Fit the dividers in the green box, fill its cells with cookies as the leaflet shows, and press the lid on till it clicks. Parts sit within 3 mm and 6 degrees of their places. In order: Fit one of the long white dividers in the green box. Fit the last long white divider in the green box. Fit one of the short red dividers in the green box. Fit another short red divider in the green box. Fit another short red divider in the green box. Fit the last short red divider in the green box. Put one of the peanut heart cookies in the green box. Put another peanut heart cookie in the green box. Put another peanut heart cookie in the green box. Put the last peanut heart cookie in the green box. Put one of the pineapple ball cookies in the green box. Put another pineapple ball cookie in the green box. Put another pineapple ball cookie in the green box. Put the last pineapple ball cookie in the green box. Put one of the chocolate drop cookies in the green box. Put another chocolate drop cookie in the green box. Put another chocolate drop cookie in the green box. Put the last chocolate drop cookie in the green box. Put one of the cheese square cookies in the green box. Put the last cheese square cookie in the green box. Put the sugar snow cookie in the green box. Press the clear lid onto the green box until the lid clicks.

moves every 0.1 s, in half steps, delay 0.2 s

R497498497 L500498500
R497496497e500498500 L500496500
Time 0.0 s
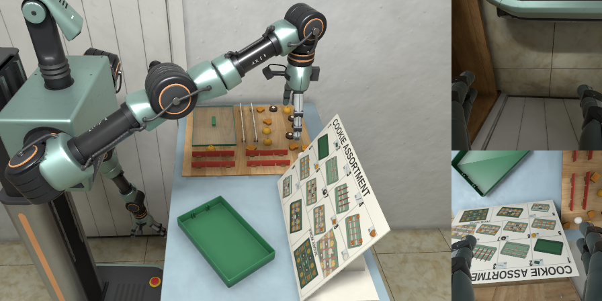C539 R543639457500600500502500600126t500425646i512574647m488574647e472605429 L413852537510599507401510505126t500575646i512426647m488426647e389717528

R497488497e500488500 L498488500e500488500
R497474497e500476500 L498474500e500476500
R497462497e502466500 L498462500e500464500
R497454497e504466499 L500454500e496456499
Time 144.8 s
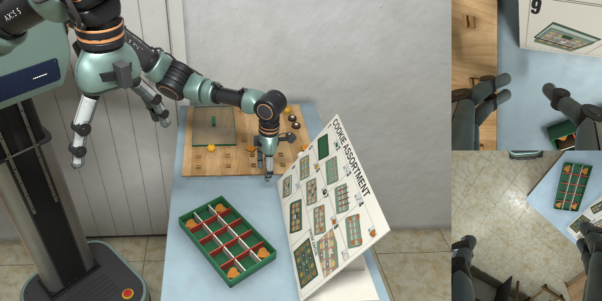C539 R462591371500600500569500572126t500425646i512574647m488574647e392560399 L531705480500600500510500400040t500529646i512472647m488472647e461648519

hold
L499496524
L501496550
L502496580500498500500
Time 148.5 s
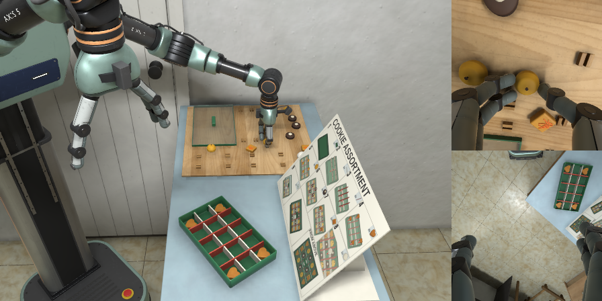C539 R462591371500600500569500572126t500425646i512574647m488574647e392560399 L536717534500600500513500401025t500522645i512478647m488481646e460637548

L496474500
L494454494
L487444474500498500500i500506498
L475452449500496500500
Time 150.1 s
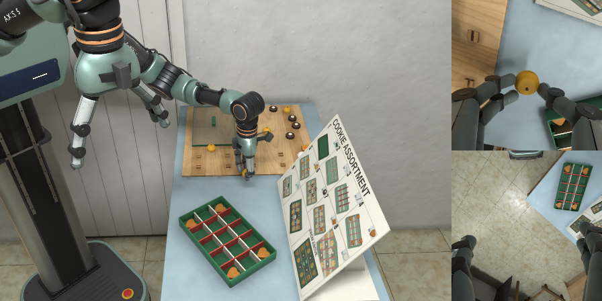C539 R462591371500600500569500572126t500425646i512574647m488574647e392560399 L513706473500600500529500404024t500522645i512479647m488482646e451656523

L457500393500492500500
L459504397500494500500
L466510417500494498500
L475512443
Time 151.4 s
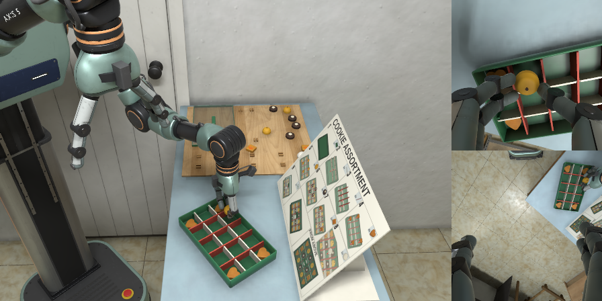C539 R462591371500600500569500572126t500425646i512574647m488574647e392560399 L502709443500600500535500406024t500522645i512479647m488482646e442661495

L498510500t500497499i500504499
L498504500t500499500i500501500
L498500500t500501500i500499500m500499500
Lt500502500i500498500m500497500
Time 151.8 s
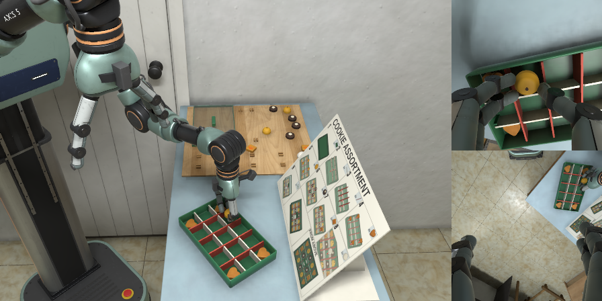C539 R462591371500600500569500572126t500425646i512574647m488574647e392560399 L502712443500600500535500406024t500522645i512478647m488482646e441661495

Lt500504500i500497500m500496500
Lt500505500i500496500m500495500
Lt500508500i500493500m500490501
Li500494500m500491501
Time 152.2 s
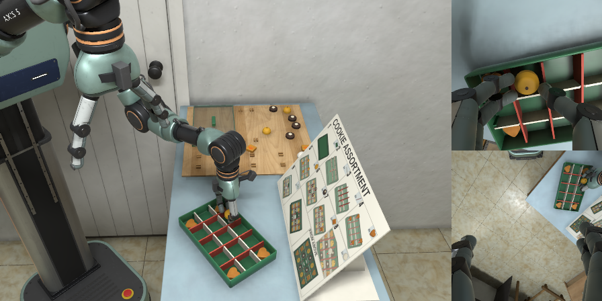C539 R462591371500600500569500572126t500425646i512574647m488574647e392560399 L502712443500600500535500406032t500526645i512475647m488479646e441661495

Lm500493501
Lt500502500m500496500
hold
hold
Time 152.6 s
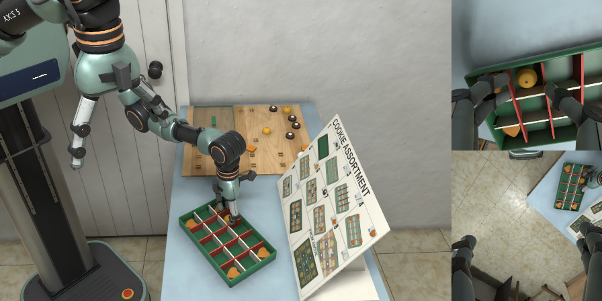C539 R462591371500600500569500572126t500425646i512574647m488574647e392560399 L502712443500600500535500406045t500532645i512469647m488470647e441661495

hold
L498480506t500498500i500502500m500501500
L502464516t500495499i500504499m500503500
L511462542t500499500i500501500m500501500
L520474571t500496499i500504499m500503499
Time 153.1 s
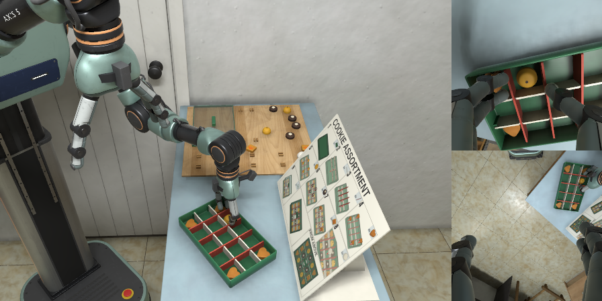C539 R462591371500600500569500572126t500425646i512574647m488574647e392560399 L502710443500600500535500406045t500531645i512470647m488469646e442661496

L528486593t500500501i500501500m500502500
L531494601t500497500i500502500
L533496605t500501501i500499501
L533498605i500499500
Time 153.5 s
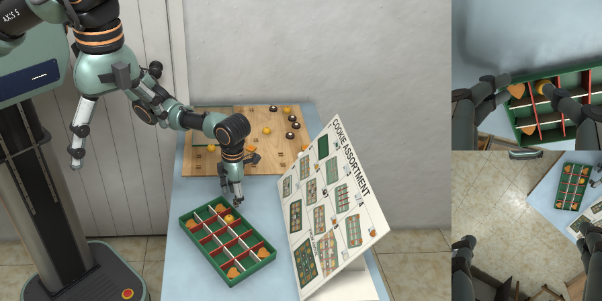C539 R462591371500600500569500572126t500425646i512574647m488574647e392560399 L508706461501600500535500406039t500528645i512473646m488472646e447659512

L531498603t500501500
L531496605
L531496603
L533498605
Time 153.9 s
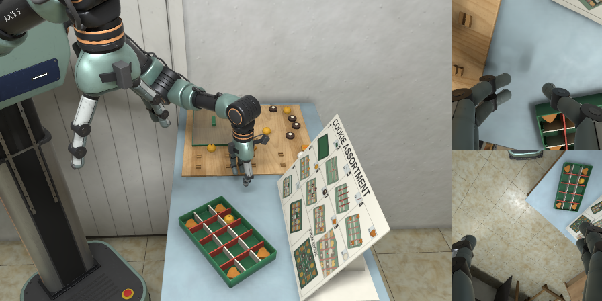C539 R462591371500600500569500572126t500425646i512574647m488574647e392560399 L514706480500600500535500406039t500529646i512472646m488473646e453653532

L533498605
L533496605
L531496605
L529496603
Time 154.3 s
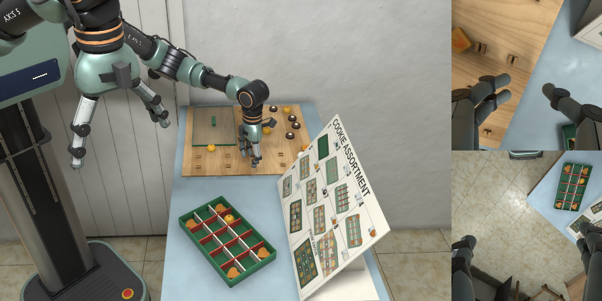C539 R462591371500600500569500572126t500425646i512574647m488574647e392560399 L522706501500600500535500406039t500529646i512472646m488473646e456641548

L531496605
L531498605
L531498603500500500500
L531498603
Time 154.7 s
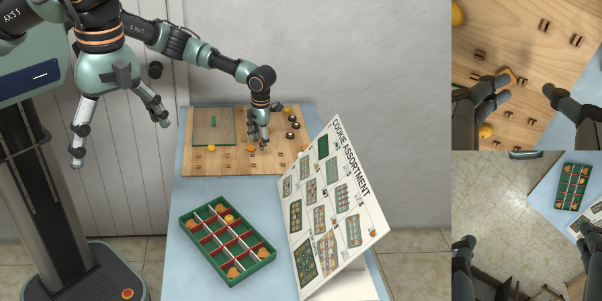C539 R462591371500600500569500572126t500425646i512574647m488574647e392560399 L530706525500600500535500406039t500529645i512472646m488473646e458631557

L529502601
L526510591
L518518568
L511522544
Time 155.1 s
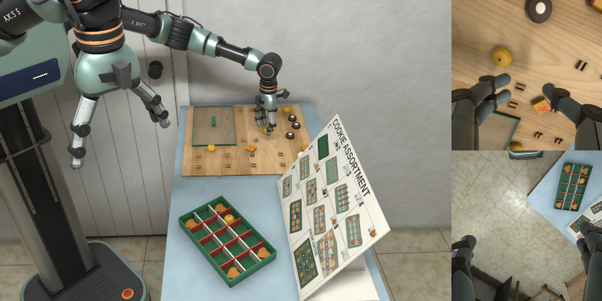C539 R462591371500600500569500572126t500425646i512574647m488574647e392560399 L536706543500600500535500406039t500529645i512472646m488473646e461627557

L504514518
L498504506
hold
hold
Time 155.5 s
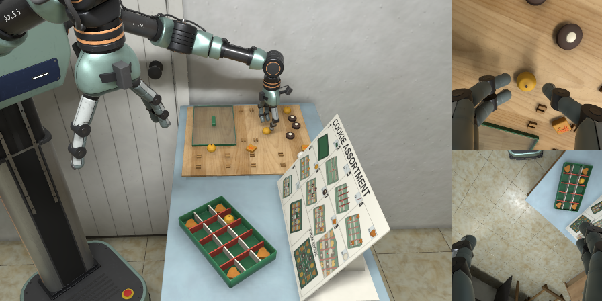C539 R462591371500600500569500572126t500425646i512574647m488574647e392560399 L539710551500600500535500406039t500529645i512472646m488473646e462629553

hold
hold
L496506498
L496516498
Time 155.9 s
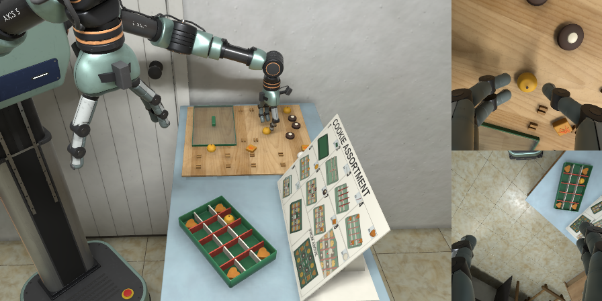C539 R462591371500600500569500572126t500425646i512574647m488574647e392560399 L539710552500600500535500406039t500529645i512472646m488473646e462629553

L496522498
L496522498
L496518500
L494514500
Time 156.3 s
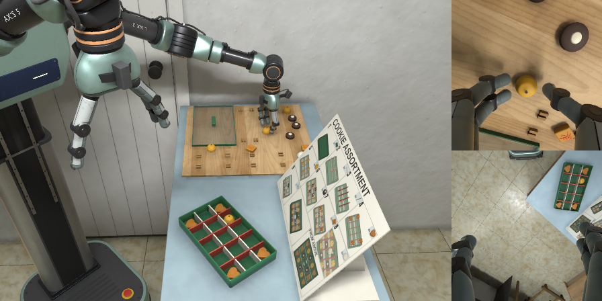C539 R462591371500600500569500572126t500425646i512574647m488574647e392560399 L539715551500600500535500406039t500529645i512472646m488473646e463631550

hold
L496498500
hold
Lt500496500i500504500m500504500
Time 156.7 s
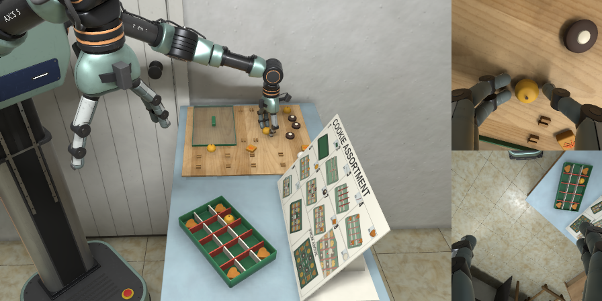C539 R462591371500600500569500572126t500425646i512574647m488574647e392560399 L539717552500600500535500406039t500529645i512472646m488473646e463632548

Lt500495500
Lt500495500i500504500m500504500
Lt500495500i500504500m500504500
Lt500499500i500501500m500501500
Lt500496499i500502500m500502500
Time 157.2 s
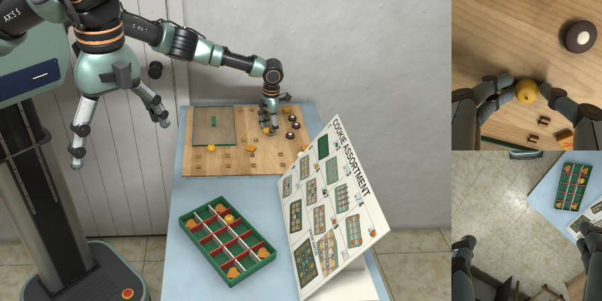C539 R462591371500600500569500572126t500425646i512574647m488574647e392560399 L539717551500600500535500406029t500523645i512476646m488477646e463632548

Li500502499m500503499
Lt500496499i500503500
Lm500504499
Lt500497499i500502500
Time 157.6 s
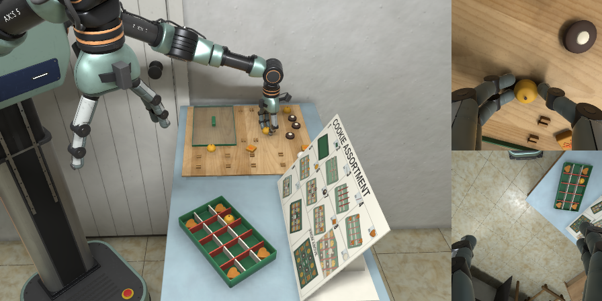C539 R462591371500600500569500572126t500425646i512574647m488574647e392560399 L539717551500600500535500406027t500521645i512478646m488477646e463632548

hold
L496492500t500497499m500505499
L496474498
L494454494
L485444476
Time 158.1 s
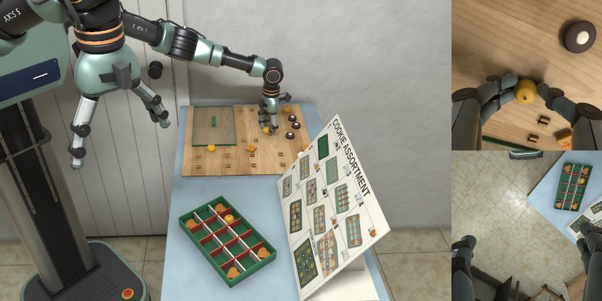C539 R462591371500600500569500572126t500425646i512574647m488574647e392560399 L539716551500600500535500406025t500521645i512480646m488478646e463632549

L471450451
L460464421
L453480403
L449490393
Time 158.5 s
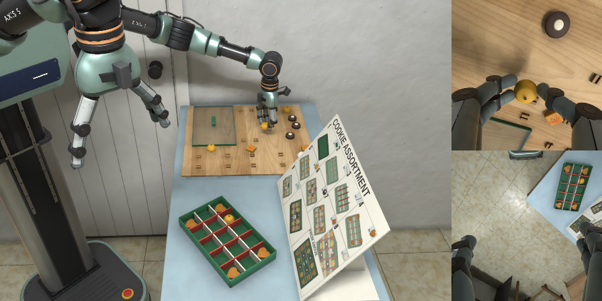C539 R461591371500600500569500572126t500425646i512574647m488574647e392560399 L535706542500600501535500406025t500521645i512480646m488478646e460626559

L449496391
L449496391
L449498393
L449496391
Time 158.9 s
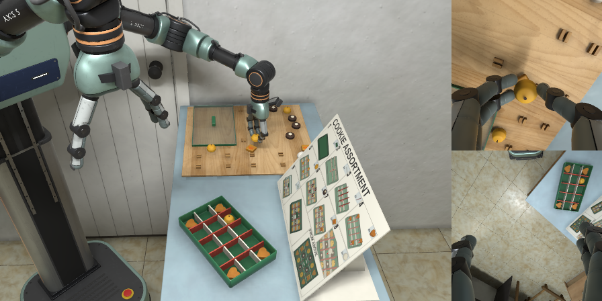C539 R462591371500600500569500572126t500425646i512574647m488574647e392560399 L525706520500600501535500406025t500521645i512480646m488478646e457631559

L451496393
L451496391
L451498393
L449498393
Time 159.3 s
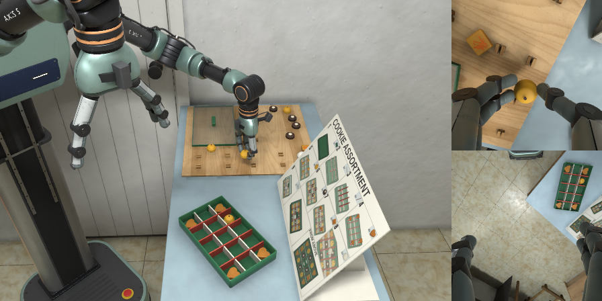C539 R462591371500600500569500572126t500425646i512574647m488574647e392560399 L514705495500600500535500406025t500521645i512480646m488478646e453644548

L449498391
L451498393
L449498391
L449496391
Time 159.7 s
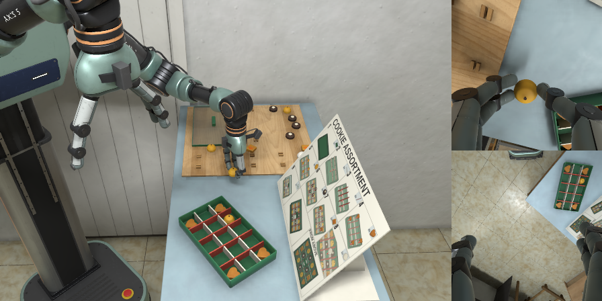C539 R462591371500600500569500572126t500425646i512574647m488574647e392560399 L505706475500600500535500406025t500521645i512480646m488478646e447657529

L449496391
L451498395
L451500395
L451500393
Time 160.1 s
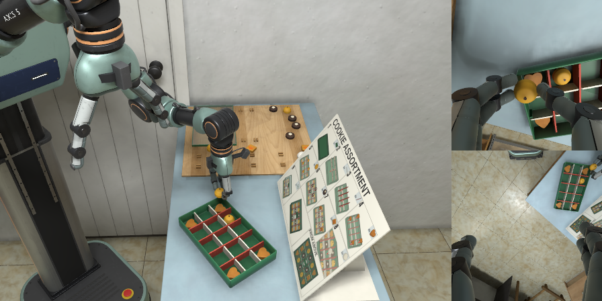C539 R462591371500600500569500572126t500425646i512574647m488574647e392560399 L494706450500600500535500406025t500521645i512480646m488478646e438664506

L453502397
L462508419
L471514445
L485510474
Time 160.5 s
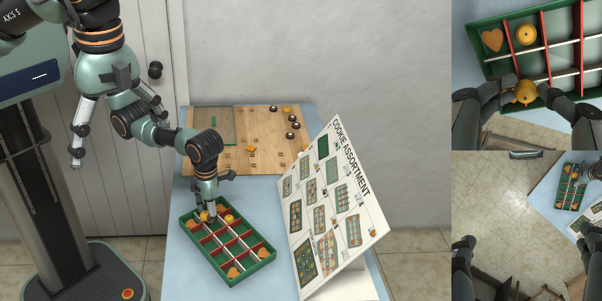C539 R461591371500600500569500572126t500425646i512574647m488574647e392560399 L486707432500600500535500406025t500521645i512480646m488478646e430663487

hold
hold
hold
hold
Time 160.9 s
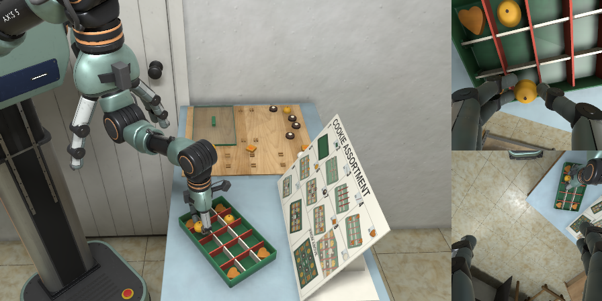C539 R462591371500600500569500572126t500425646i512574647m488574647e392560399 L484708429500600500535500406025t500521645i512480646m488478646e428663484

hold
hold
L500500502
hold
L498498502
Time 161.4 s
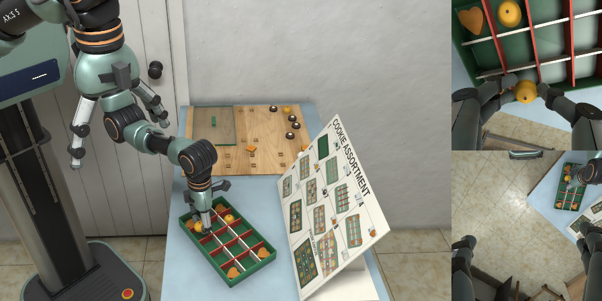C539 R461591371500600500569500572126t500425646i512574647m488574647e392560399 L484708429500600500535500406025t500521645i512480646m488478646e428663484

hold
hold
L498508500500498500500
L496518500
L496518502
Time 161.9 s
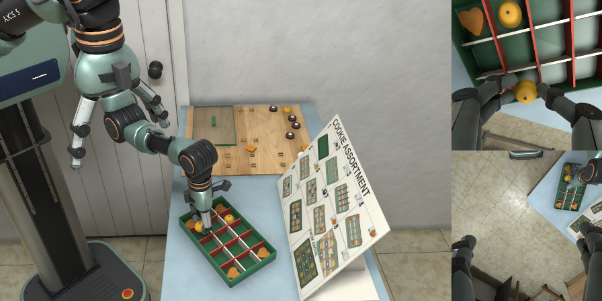C539 R461591371500600500569500572126t500425646i512574647m488574647e392560399 L485709429500600500535500406025t500521645i512480646m488478646e428663484

L498510502t500498500m500504499
L498504500t500499500m500501500
L498500500t500501500i500499500m500499500
Lt500502500i500497500m500498500
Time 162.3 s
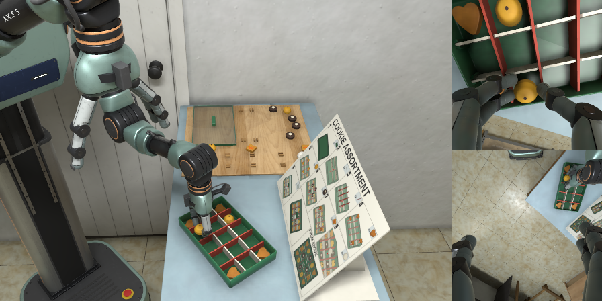C539 R462591371500600500569500572126t500425646i512574647m488574647e392560399 L484712429500600500536500407025t500521645i512480646m488477646e428663485

Lt500503500i500496500m500497500
Lt500504500i500495500m500496500
Lt500509500i500491500m500493500
hold
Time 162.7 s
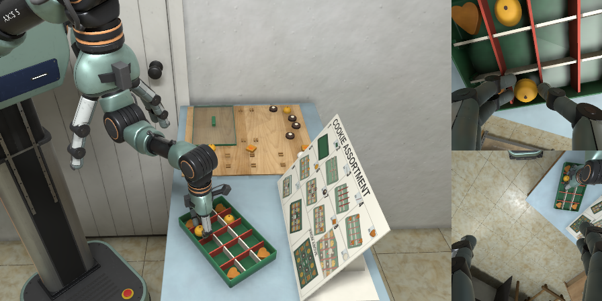C539 R461591371500600500569500572126t500425646i512574647m488574647e392560399 L484712429500600500536500407030t500524645i512478646m488475647e428663484

hold
hold
hold
hold
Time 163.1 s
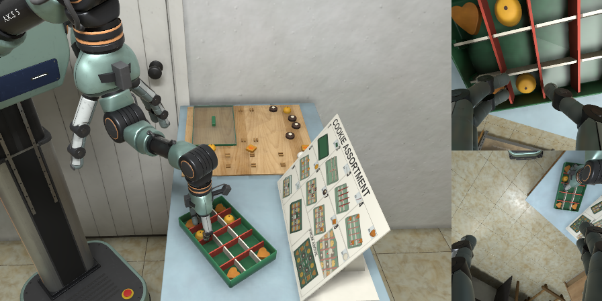C539 R462591371500600500569500572126t500425646i512574647m488574647e392560399 L484712429500600500536500407046t500532645i512469646m488469647e428663485

L500480508500506500500t500499500m500501500
L504464516500514500500t500495499i500503500m500504499
L509464538500532500500t500499500i500500501m500501500
L516476560500552500500t500496499i500503500m500503499
L522488577500566500500t500499500i500502500m500501500
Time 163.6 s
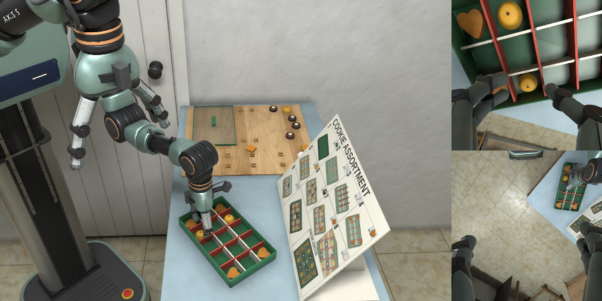C539 R461591371500600500569500572126t500425646i512574647m488574647e392560399 L485708431500600500529500404042t500530645i512470646m488471646e429664487

L526492583500572500500t500497500m500502500
L526496589500574500500t500500501m500501501
L526496589500574500500t500498500i500502500m500501500
L526498587500576500500t500501500i500500501
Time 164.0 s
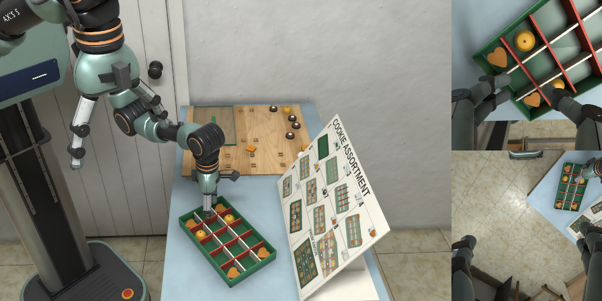C539 R462591371500600500569500572126t500425646i512574647m488574647e392560399 L491706449500600500476500403038t500527645i512472646m488472646e434665503

L526498587500576500500t500501500
L526498585500574500500
L526498587500576500500
L526498587500576500500i500500499
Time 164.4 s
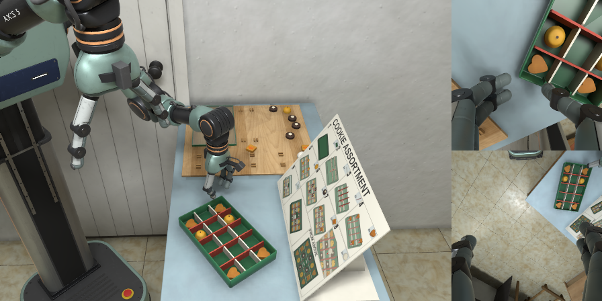C539 R462591371500600500569500572126t500425646i512574647m488574647e392560399 L497706467500600500430500428039t500528645i512472647m488473646e441662522

L524498585500574500500
L526498587500576500500
L526496587500576500500
L524496587500574500500
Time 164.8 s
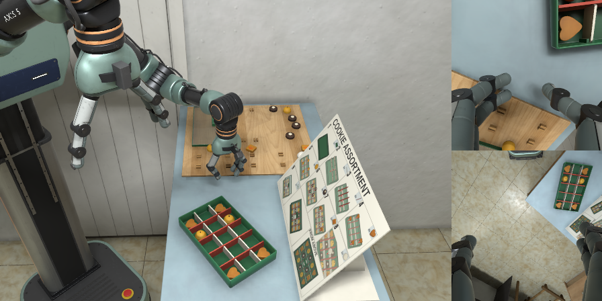C539 R462591371500600500569500572126t500425646i512574647m488574647e392560399 L502706482500600500405500469039t500528645i512472646m488473646e447652542

L524498587500574500500
L524498585500574500500
L526496583500572500500
L520496569500560500500
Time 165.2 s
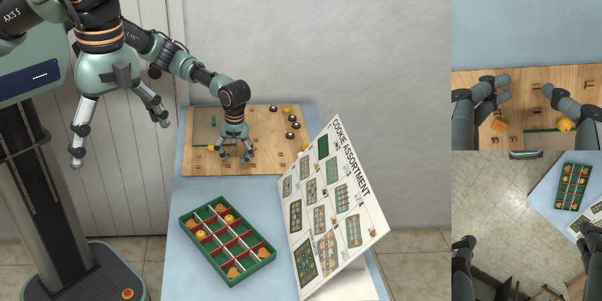C539 R462591371500600500569500572126t500425646i512574647m488574647e392560399 L508706500500600500402500521039t500528645i512472646m488473646e452638557

L513496548500544500500
L505496526500524498500
hold
hold
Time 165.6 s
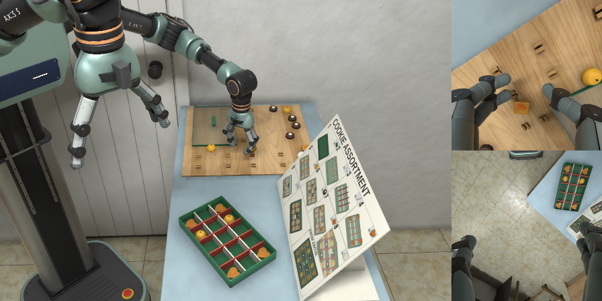C539 R462591371500600500569500572126t500425646i512574647m488574647e392560399 L512706512500600500417500556039t500528645i512472646m488473646e454627564

hold
L496498500
hold
hold
L494498502
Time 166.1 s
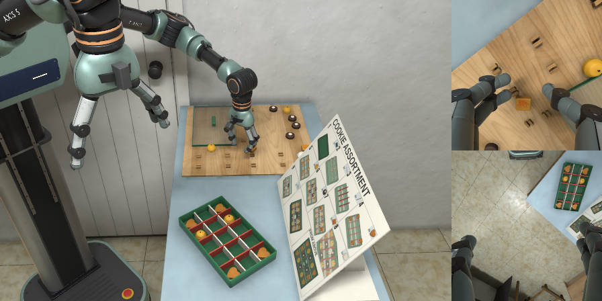C539 R462591371500600500569500572126t500425646i512574647m488574647e392560399 L512706513500600500418500557039t500528645i512472646m488473646e454627564

hold
hold
hold
B501496505
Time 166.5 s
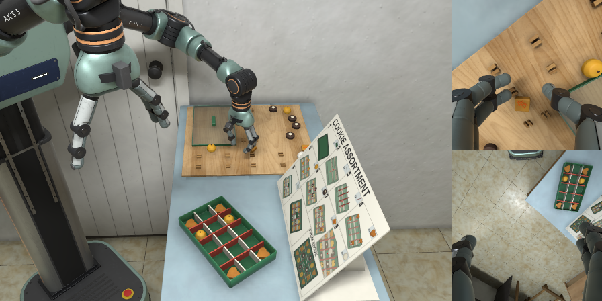C539 R462591371500600500569500572126t500425646i512574647m488574647e392560399 L512706513500600500418500557039t500528645i512472646m488473646e454626564

B505485518
B511471535
B516457552
B519449561
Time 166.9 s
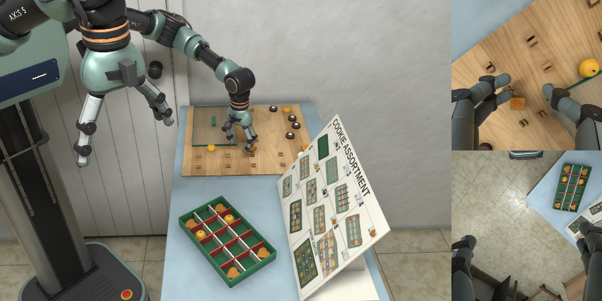C539 R465591373500600499566501575126t500425646i512574647m488574647e393560395 L508706517500600499415500553039t500528645i512472646m488473646e448627564

B520446564
B519452558
L501500504 B515462547
B509477529
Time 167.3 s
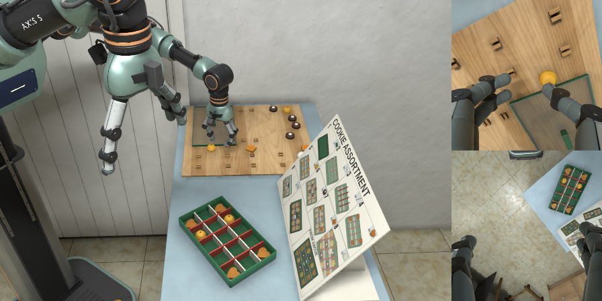C539 R473591370500600501550500586126t500425646i512574647m488574647e399560383 L489705520501600500407500536039t500528645i512472646m488473646e424627558

hold
hold
hold
hold
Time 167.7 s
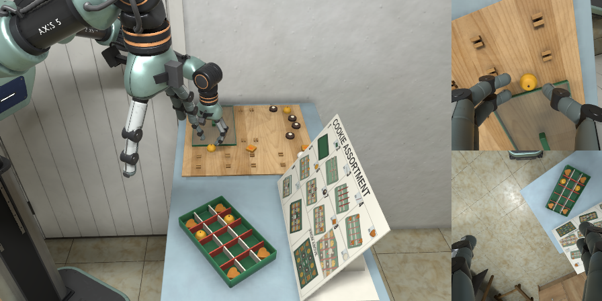C539 R477591373500600500547500588126t500425646i512574647m488574647e402560380 L487706523500600500406500533039t500528645i512472646m488473646e417626556

hold
L496494492
hold
hold
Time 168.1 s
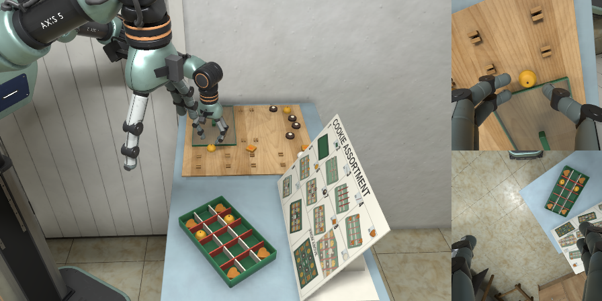C539 R476591372500600500547500588126t500425646i512574647m488574647e402560380 L487706523500600500406500533039t500528645i512472646m488473646e417627556

hold
hold
L494504505
L494514506
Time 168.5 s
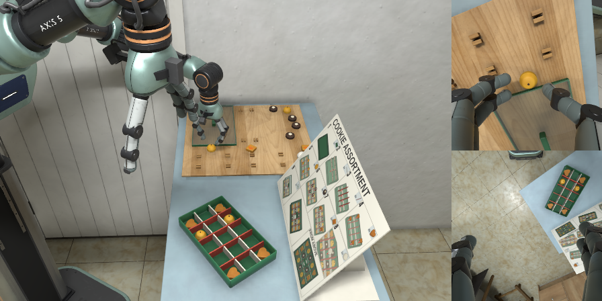C539 R477591373500600500547500588126t500425646i512574647m488574647e402560380 L487706523500600500406500533039t500528645i512472646m488473646e417627556

L494522506
L495526503
L496532501
L497534501
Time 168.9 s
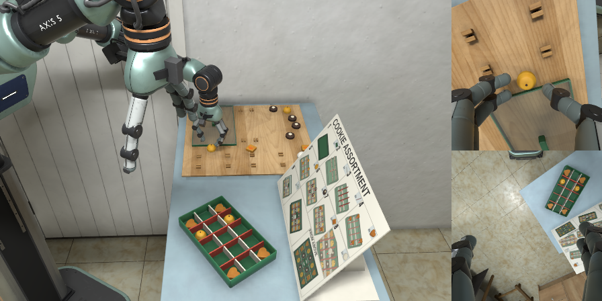C539 R476591372500600500547500588126t500425646i512574647m488574647e402560380 L486711524500600500406500533039t500528645i512472646m488473646e416630555

L498528499500500500500
L496518499
L496506499
hold
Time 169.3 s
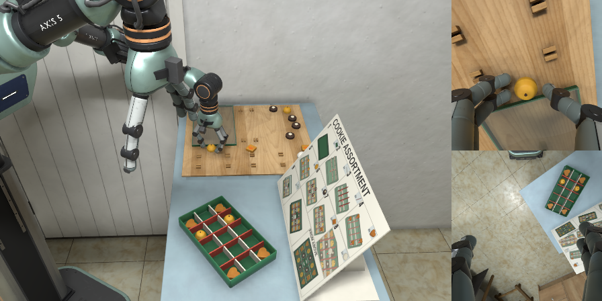C539 R477591372500600500547500588126t500425646i512574647m488574647e402560380 L486717524500600500406500533039t500528645i512472646m488473646e414636551

L498498499
Lt500496500i500504500m500504500
hold
Lt500495500i500504500
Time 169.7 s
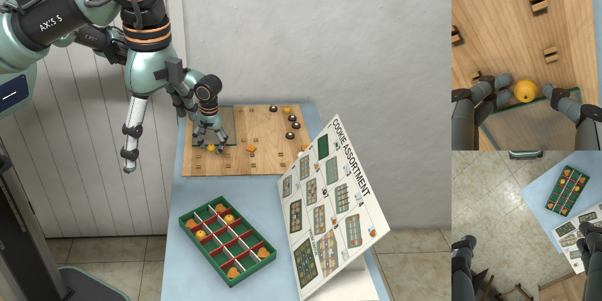C539 R476591372500600500547500588126t500425646i512574647m488574647e402560380 L487717524500600500406500533037t500528645i512473646m488474646e414637551

Lt500496500i500504500m500504500
Lt500497500i500504500
Lt500497499i500502500m500502500
Lt500496499i500502500m500502500
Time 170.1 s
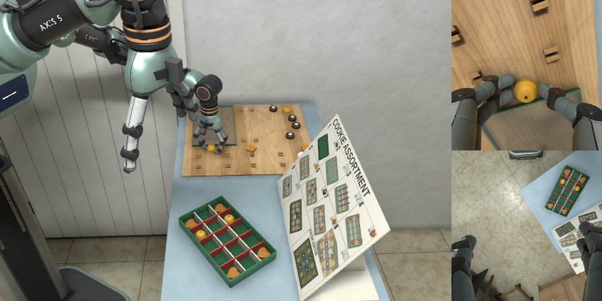C539 R476591372500600500547500588126t500425646i512574647m488574647e402560380 L487717524500600500406500533028t500523645i512478646m488478646e414637551

Lt500496499i500502500m500503500
Lm500504499
Lm500505499
Li500501500
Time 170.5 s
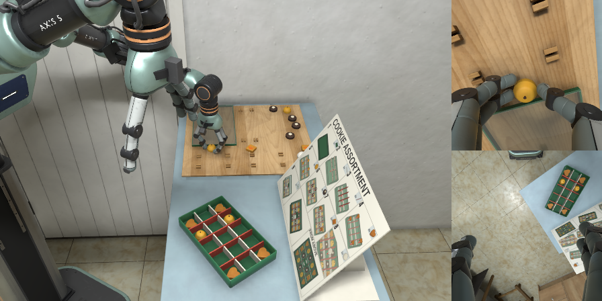C539 R476591372500600500547500588126t500425646i512574647m488574647e402560380 L487717524500600500406500533025t500521645i512480646m488477647e414637551

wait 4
L498496499
hold
hold
hold
